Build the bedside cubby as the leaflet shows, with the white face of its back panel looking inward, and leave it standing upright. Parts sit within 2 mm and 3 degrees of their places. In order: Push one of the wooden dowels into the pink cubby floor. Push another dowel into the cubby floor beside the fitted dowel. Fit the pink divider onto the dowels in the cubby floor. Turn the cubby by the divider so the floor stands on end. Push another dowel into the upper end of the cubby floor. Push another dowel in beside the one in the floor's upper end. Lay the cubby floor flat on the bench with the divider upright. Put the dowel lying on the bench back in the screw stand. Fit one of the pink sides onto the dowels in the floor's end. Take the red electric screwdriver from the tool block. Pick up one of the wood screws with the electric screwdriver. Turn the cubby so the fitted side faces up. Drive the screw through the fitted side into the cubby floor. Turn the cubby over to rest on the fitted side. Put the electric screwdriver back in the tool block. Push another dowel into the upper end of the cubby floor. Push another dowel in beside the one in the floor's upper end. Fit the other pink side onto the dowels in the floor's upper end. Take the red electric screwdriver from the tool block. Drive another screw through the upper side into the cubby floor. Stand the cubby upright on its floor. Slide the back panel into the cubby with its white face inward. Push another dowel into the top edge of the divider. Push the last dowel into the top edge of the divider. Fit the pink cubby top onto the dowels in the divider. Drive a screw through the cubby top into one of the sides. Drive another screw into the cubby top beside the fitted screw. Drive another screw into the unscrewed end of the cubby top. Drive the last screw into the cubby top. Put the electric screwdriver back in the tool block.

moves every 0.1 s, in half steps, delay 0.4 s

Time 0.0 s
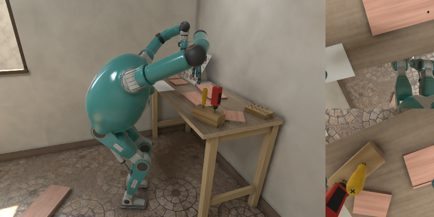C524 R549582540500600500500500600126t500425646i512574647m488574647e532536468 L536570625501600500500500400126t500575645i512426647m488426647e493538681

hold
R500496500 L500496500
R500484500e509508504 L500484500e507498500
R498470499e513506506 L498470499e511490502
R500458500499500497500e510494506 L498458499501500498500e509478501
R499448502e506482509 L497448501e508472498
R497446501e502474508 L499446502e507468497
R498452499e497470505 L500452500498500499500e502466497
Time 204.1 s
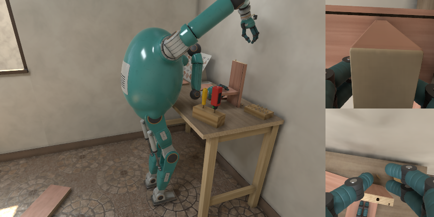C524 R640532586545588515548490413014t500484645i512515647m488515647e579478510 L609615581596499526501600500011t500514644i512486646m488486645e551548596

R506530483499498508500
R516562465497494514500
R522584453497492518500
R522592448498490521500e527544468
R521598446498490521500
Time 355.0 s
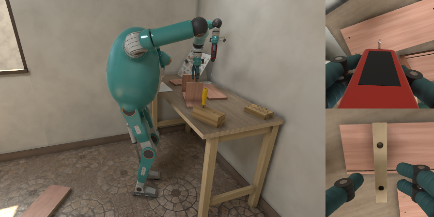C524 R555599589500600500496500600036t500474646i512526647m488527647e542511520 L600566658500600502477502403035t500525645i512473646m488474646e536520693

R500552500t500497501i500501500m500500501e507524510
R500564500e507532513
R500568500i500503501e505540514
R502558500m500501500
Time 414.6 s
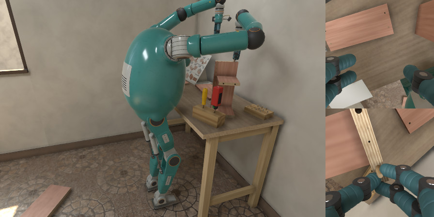C524 R612555566503599512541488590000t500493645i512508646m488500644e600521489 L592528618502600501482501402057t500538645i512463646m488463646e532493658

hold
hold
hold
hold
hold
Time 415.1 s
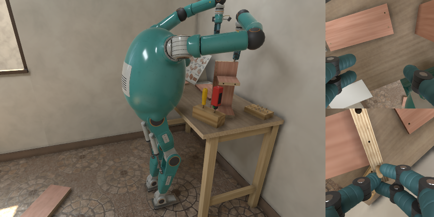C524 R612555566503599512541488590000t500493645i512508646m488500644e600521489 L593528618502600501482501402057t500538645i512463646m488463646e532493658

hold
R501502498
R501502498498500499500
R500504500
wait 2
Rt500507497i500489495m500497498
Rt500502500i500497499m500499500
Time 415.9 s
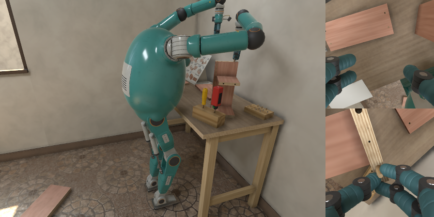C524 R612555566503599511541489591000t500493645i512508646m488500644e600520489 L592528618502600501482501402057t500538645i512463646m488463646e532493658

Rt500499500i500501500m500501500
Rt500498500i500502500m500502500
Rt500497500i500503500m500504500
R500502500t500496499i500504499m500506500
Rt500493500i500505500m500510502
Rt500495500i500503500m500509502
Rt500497501m500507502
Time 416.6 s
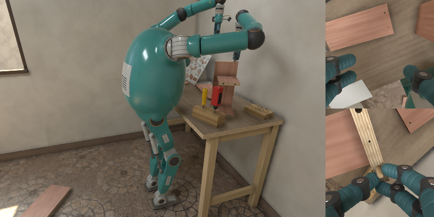C524 R612556566503599511541489591000t500491645i512511647m488502644e601521489 L593528618502600501482501402057t500538645i512463646m488463646e532493658

Rm500504501
hold
Rm500502500
hold
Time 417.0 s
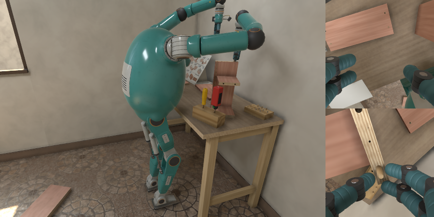C524 R612556566503599511541489591011t500484645i512515646m488511646e600521489 L592528618502600501482501402057t500538645i512463646m488463646e532493658

hold
R501482503
R500468504497500501500e496470514
R501474513490500502500e497464527
R501490518488502504500e501472539
R502500520487502505500e501480539
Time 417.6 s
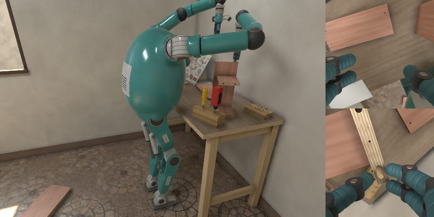C524 R612555566503599511541489591014t500484646i512515646m488515646e600520489 L593528618502600501482501402057t500538645i512463646m488463646e532493658

R502498516488500504500e499480534
R501504509e497486518
R499516502e499496502
R500518500e500502496
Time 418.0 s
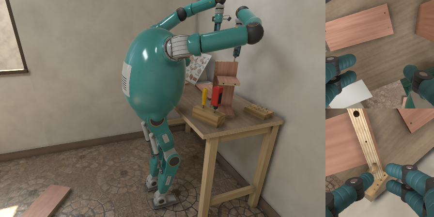C524 R612552569501600504542496591014t500484646i512515646m488515646e600514497 L592529618502600500482501402057t500538645i512463646m488463646e532493658

R502522501
R502526501
R502530501t500498501
R503532499
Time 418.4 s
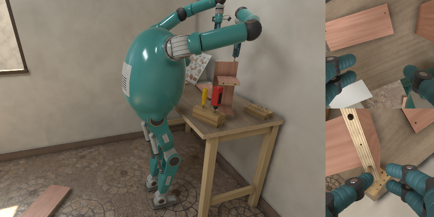C524 R612553570500600500542500591013t500485645i512515646m488515646e600512499 L592528618502600501482501402057t500538645i512463646m488463646e532493657

R504536500t500494503
R504538500t500492504
R505542498t500490505
Rt500488507
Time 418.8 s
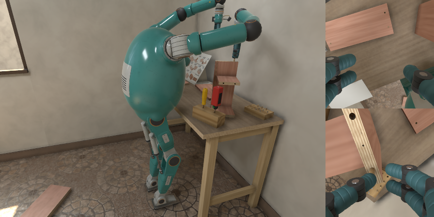C524 R612554571500600500541500591009t500488643i512515646m488515646e600513498 L592528618502600500482501402057t500538645i512463646m488463646e532493657

Rt500485508
Rt500482509
Rt500480510
R506534496t500478510
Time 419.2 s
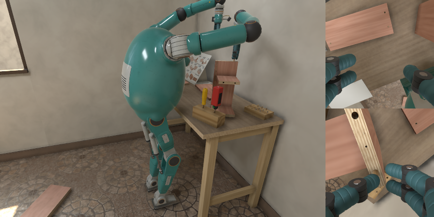C524 R611556571500600500541500591005t500493640i512515646m488515646e600514498 L592529618502600500482501402057t500538645i512463646m488463646e532493657

R506538496t500477510
R505542498t500476509
R505544498t500476508
Rt500477507
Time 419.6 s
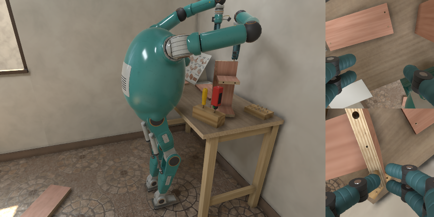C524 R612556571500600500541500591007t500491642i512515646m488515646e600514498 L592529618502600500482501402057t500538645i512463646m488463646e532493657

hold
hold
R501518498t500483506
R503492497500502500500t500484506
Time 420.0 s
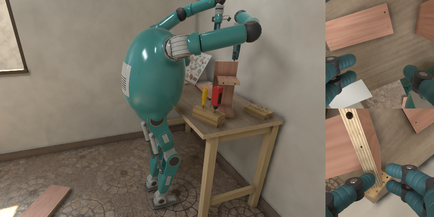C524 R612556571500600500542500591014t500484645i512515646m488515646e600514498 L592529618502600500482501402057t500538645i512463646m488463646e532493657

R513476490501508498500t500486505
R527466483503516497500t500504499e490466483
R551502467502532501500t500514496e490476476
R574546457499546502500t500514495e499508476
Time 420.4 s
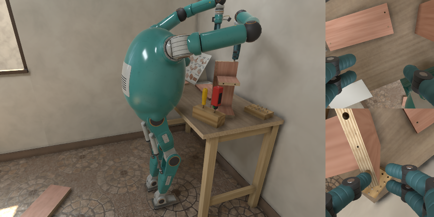C524 R613555571499600498543502590029t500469651i512515646m488515646e601514499 L593529618502600500482501402057t500538645i512463646m488463646e532493658

R582572454497550501500t500509496
R577586456497550501500
R569588459499552502500
R564590462500550500500t500501500
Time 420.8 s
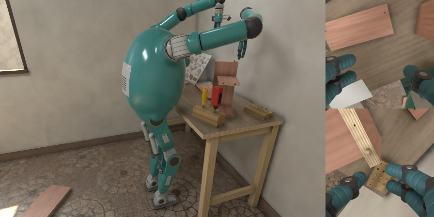C524 R625558563499600498565502576017t500481647i512515646m488515646e599510495 L592528618503600501482501402057t500538645i512463646m488463646e532493658

R560596465500550500500
R558600466500550500500
R556602465498548499500
R553600466499548497500
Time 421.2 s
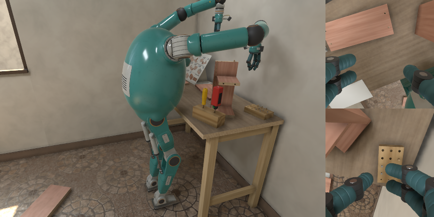C524 R639574555498600498587503550014t500483645i512515646m488515646e601520492 L592528618503600501482501402057t500538645i512463646m488463646e532493658

R551598467502548496500
R548596468502546496500
R543588470502540496500
R534576475501534498500
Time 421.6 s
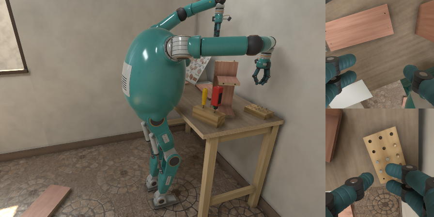C524 R652599546498600499599503510014t500484645i512515646m488515646e602531493 L592528618502600501482501402057t500538645i512463646m488463646e532493658

R528558479499528497500
R521542485499520497500
R509522493501510498500
R501510498
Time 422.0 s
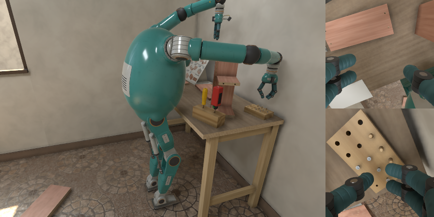C524 R660615541499600500599501483014t500484645i512515646m488515646e602542496 L593528618502600501482501402057t500538645i512463646m488463646e532493658

hold
hold
hold
hold
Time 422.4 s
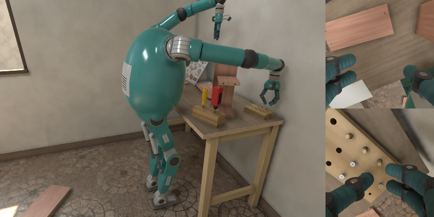C524 R663621538500600500597500474014t500484645i512515646m488515646e602545498 L592528618502600501482501402057t500538645i512463646m488463646e532493658

R500524500
R502546501
R500548500
R500534500
R500518500
hold
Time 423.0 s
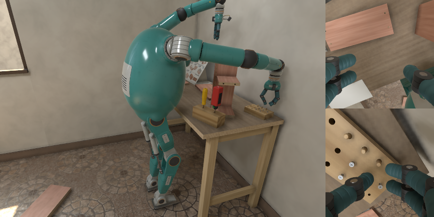C524 R663624538500600500597500474014t500484645i512515646m488515646e601548500 L592528618502600501482501402057t500538645i512463646m488463646e532493658

hold
hold
hold
Rt500505500i500496500m500496500
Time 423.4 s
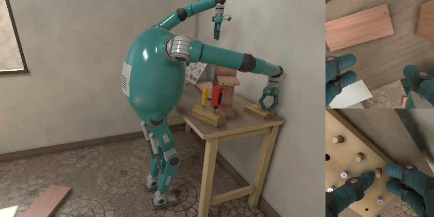C524 R663630539500600500597500474014t500484645i512515646m488515646e601550502 L592528618502600501482501402057t500538645i512463646m488463646e532493658

hold
R500500500t500505500i500496500m500496500
Rt500505500i500495500m500495500
R500502500t500505500
Rt500505500i500495500m500495500
Rt500499500i500501500m500495500
